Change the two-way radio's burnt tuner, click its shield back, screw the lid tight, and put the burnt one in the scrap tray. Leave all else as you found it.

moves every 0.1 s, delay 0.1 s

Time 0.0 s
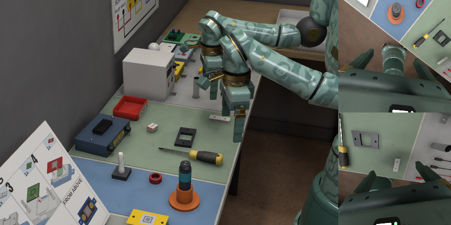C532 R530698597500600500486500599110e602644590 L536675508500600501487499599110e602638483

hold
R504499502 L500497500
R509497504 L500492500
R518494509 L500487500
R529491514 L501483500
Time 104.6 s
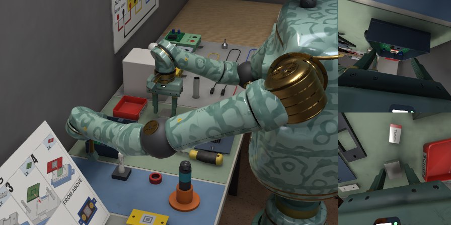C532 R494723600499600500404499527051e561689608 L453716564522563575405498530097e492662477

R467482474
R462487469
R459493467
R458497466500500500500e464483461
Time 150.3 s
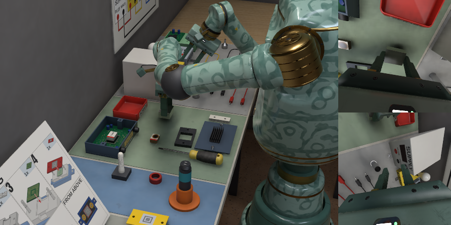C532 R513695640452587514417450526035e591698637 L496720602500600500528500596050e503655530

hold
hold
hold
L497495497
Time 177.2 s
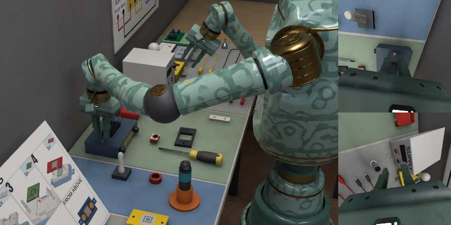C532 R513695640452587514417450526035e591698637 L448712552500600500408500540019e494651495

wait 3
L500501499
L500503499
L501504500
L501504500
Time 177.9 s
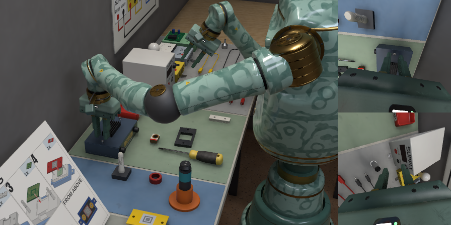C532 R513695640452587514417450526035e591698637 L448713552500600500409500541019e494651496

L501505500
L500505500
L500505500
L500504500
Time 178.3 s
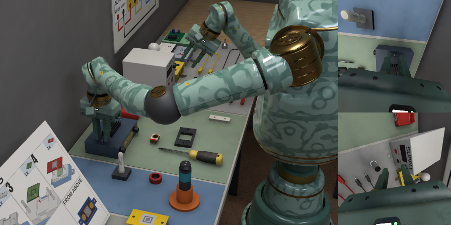C532 R513695640452587514417450526035e591698637 L448715552500600500409500541019e494652496

L501504500
L501503500
L500503500
L500502500
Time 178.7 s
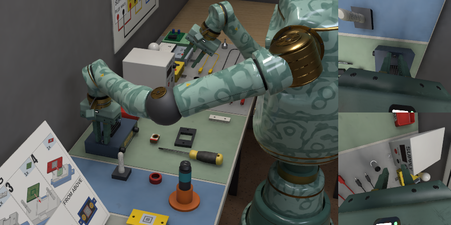C532 R513695640452587514417450526035e591698637 L449717552500600500409500541019e495653496

L500502500
L501502500
L500499500
hold
hold
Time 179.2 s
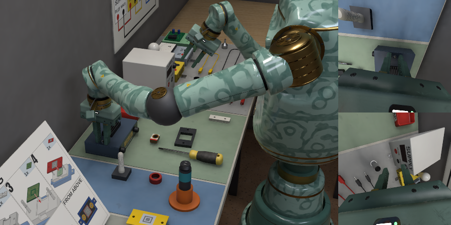C532 R513695640452587514417450526035e591698637 L448718552500600500409500541019e495653497

L501500499
hold
hold
L500499500500525500481
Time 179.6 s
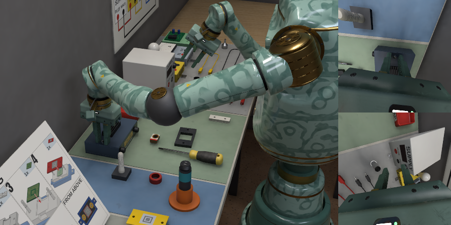C532 R513695640452587514417450526035e591698637 L448718552500600500409500541019e495654496

L500498500500550500500
L500498500500561500500
L500499500500561500500
L500499500500562500500
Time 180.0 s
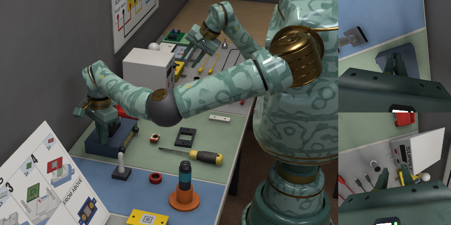C532 R513695640452587514417450526035e591698637 L448718552500600500445500583008e495654496

L500499500499562500500
L500499500499562500500
L500499500499562500500
L500499501500562500500
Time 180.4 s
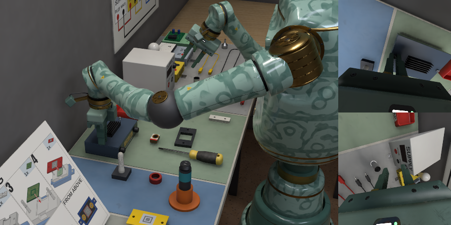C532 R513695640452587514417450526035e591698637 L448718552500600500530500595008e496656497

L500499501500562500500
L500499501500562500500
L500499501500562500500
L501499501500562500500
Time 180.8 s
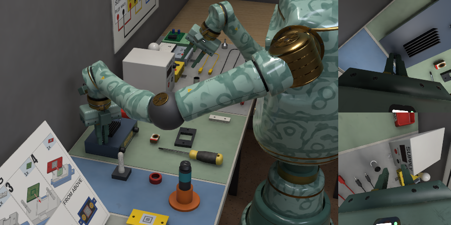C532 R513695640452587514417450526035e591698637 L448718551500600500593500536008e496657497

L501499501499562500500
L501499501499562500500
L501499501500561499500
L501499501500562499500
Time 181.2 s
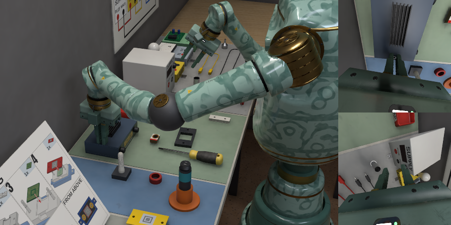C532 R513695640452587514417450526035e591698637 L448718551500600500586500449008e497658497

L501499501500562500500
L501499501500562500500
L502499501500562500500
L502499501499562500500
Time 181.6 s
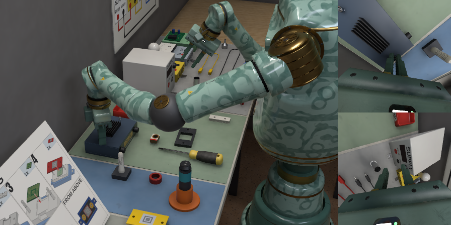C532 R513695640452587514417450526035e591698637 L448718552500600500515500401008e497658498

L502499500499562500500
L501499500499562500500
L501499500500554500511
L501499500500513500500
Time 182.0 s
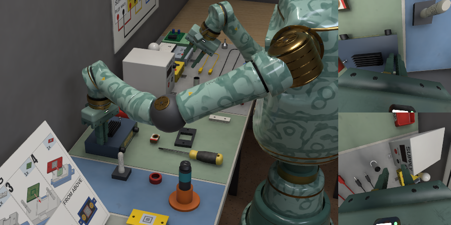C532 R513695640452587514417450526035e591698637 L448718552500600500432500427008e497659498

L501499499500467500500e498496499
L500500500500443500500
L500499500500438500500
L501499500500438500500
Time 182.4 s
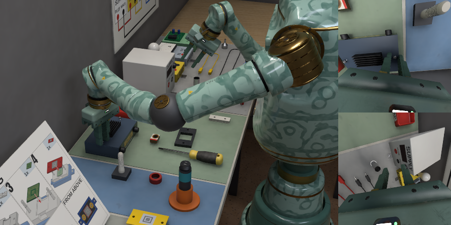C532 R513695640452587514417450526035e591698637 L448717552500600500451500413019e497658498

L500499500500438500500
L500500499500438500500
L501500500500438501500
L501499500500439501500
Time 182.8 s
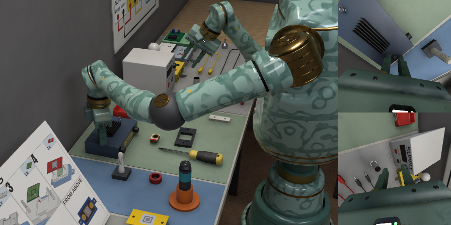C532 R513695640452587514417450526035e591698637 L448717552500600500537500407019e497658498

L501499500501439500500
L500500500501438500500
L500500500500438500500e498496499
L500499500500438500500
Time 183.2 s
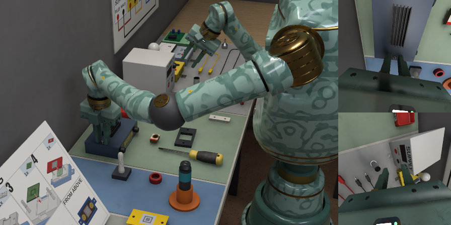C532 R513695640452587514417450526035e591698637 L448717552500600500596500471019e497658497

L500499499500438500500
L501499500500438500500
L501499500500438500500
L500499500501438501500
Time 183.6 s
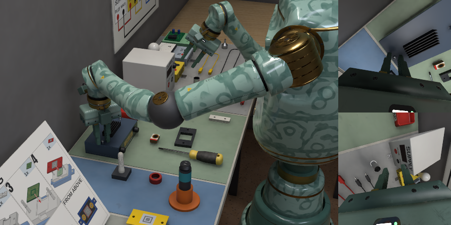C532 R513695640452587514417450526035e591698637 L448717552500600500583500556019e496656497

L500500499501438501500
L500500499500438500500
L500499500500438500500
L500499501500438500500
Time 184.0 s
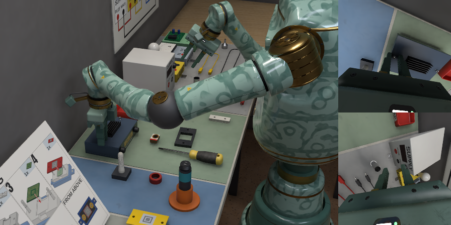C532 R513695640452587514417450526035e591698637 L448717552500600500507500600019e496656497

L501499500501439500500e498495498
L501499499501439501500
L500499499501446501481
L501500500500488500500
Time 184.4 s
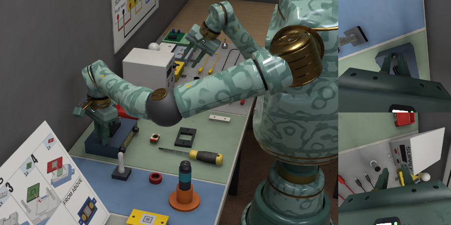C532 R513695640452587514417450526035e591698637 L448717552500600500427500568019e495654496

L500500501500533499500
L500500501500557500500
L500500501500562500500
L500500500499562500500
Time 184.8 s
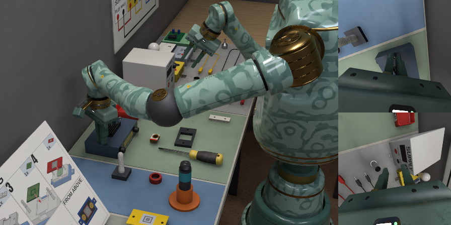C532 R513695640452587514417450526035e591698637 L448717552500600500444500583008e495654496

L501500500500562500500
L500500500500562500500
L500500501499562500500
L500500501499562500500
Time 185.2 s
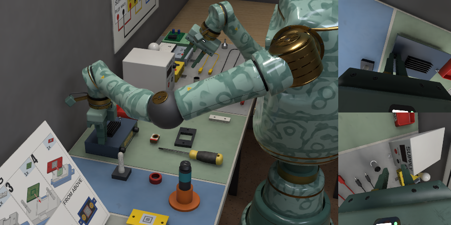C532 R513695640452587514417450526035e591698637 L448717552500600500531500595008e496656496

L500500501499562500500
L500500501500562500500
L501500500500561499500
L501500500500561500500
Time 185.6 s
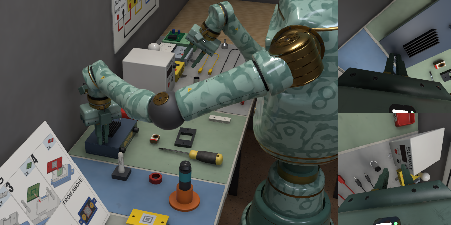C532 R513695640452587514417450526035e591698637 L448717552500600500594500535008e496657497

L500500501500562500500
L500500501500562500500
L500500501499562500500
L500500501499562500500
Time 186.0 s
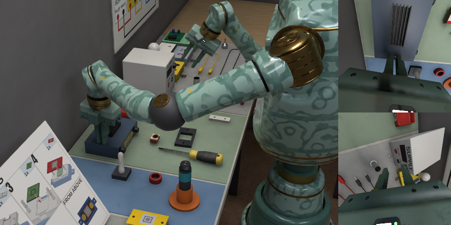C532 R513695640452587514417450526035e591698637 L448717552500600500586500449008e497658497

L501500500500562500500
L501500500500562499500
L501500500500562499500
L500500501500562500500
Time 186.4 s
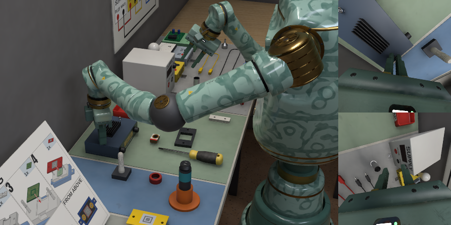C532 R513695640452587514417450526035e591698637 L448717552500600500514500401008e497658498

L500500501500561500500
L500500501500561500500
L500500500500558500500
L501500500500537500500
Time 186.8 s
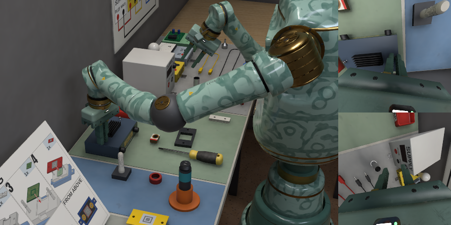C532 R513695640452587514417450526035e591698637 L448717552500600500432500427008e497659498

L501500500500514500500
hold
hold
L500500501500475500511e498496500
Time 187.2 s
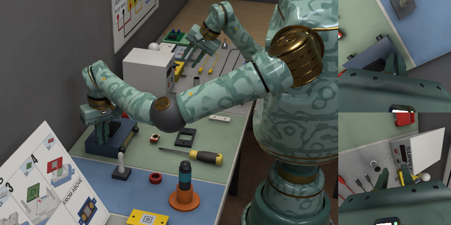C532 R513695640452587514417450526035e591698637 L448717552500600500412500453008e498659498

L500500501500450500500
L500499500500439500500
L501499499501439500500
L500499499501438501500
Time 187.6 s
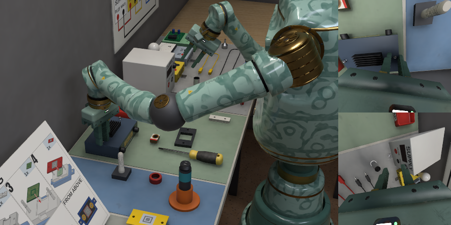C532 R513695640452587514417450526035e591698637 L448718552500600500451500413019e497658498

L500500500500438500500
L500499500500438500500
L501499500500438500500
L501499500500438500500
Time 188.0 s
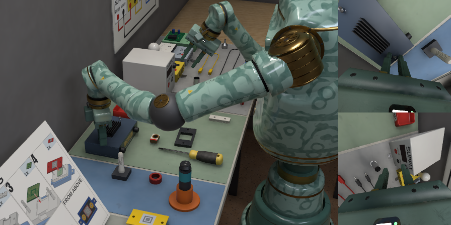C532 R513695640452587514417450526035e591698637 L448717552500600500537500407019e497658498

L501500500500438500500
L500500500500438500500
L500499500500438501500
L500499500500438501500
